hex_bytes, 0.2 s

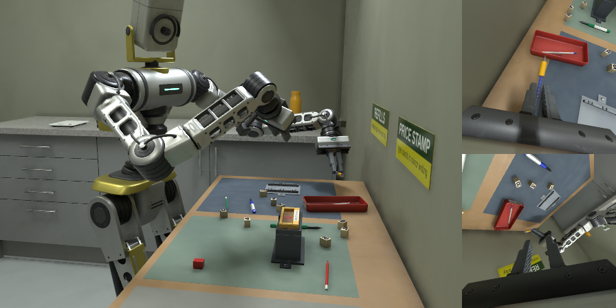R 135 172 1135, 34 61 72, -73 -31 61, 26. L 357 332 1393, 3 74 -67, -100 3 -2, 11. Base. Camera 1262, 0 20 98, 100 0 0

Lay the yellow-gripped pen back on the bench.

800800800800800800C2A6A469D80181C708772FFF800800800
